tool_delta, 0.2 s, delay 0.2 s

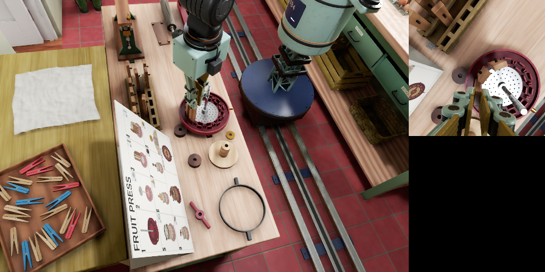R 40 652 497, 0 100 0, 71 0 70, 9. Camera 816, 9 87 49, 99 -11 0

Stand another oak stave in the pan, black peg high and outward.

R500501511500500500491
